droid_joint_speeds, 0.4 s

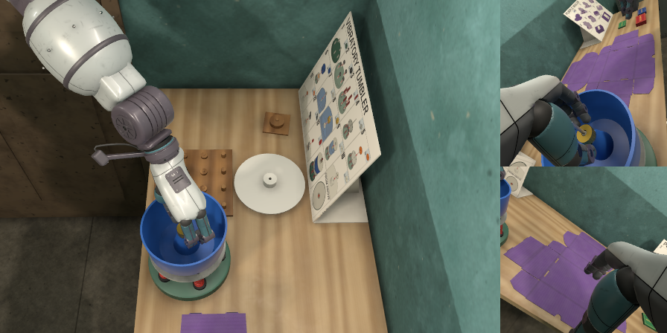R joints 54 42 -37 137 30 -104 55, 563 -149 207, 0 -1 -100, 100 0 0, 119, tips 21 -14 152, 30 130 154, 6 130 154. L joints 132 55 -132 107 106 -25 -15, 697 214 177, 2 -2 -100, -59 81 -3, 37, tips 22 -29 153, 34 -86 154, 9 -86 154. Torso joints 496. Base. Camera 756 -258 1098, 7 55 -83, 100 -8 3

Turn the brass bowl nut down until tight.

[0.01, 0.00, 0.00, 0.00, 0.00, -0.01, 0.00, 0.00, 0.000, 0.000, 0.000, 0.000, 0.000, 0.000, 0.000, 0.000, 0.000, 0.01, 0.04, 0.02, 0.23, -1.44, -0.15, 1.94, 0.69, 0.000, 0.000, 0.000, 0.000, 0.000, 0.000, 0.000, 0.000, 0.000, -0.001, 0.000, 0.000, 0.000]
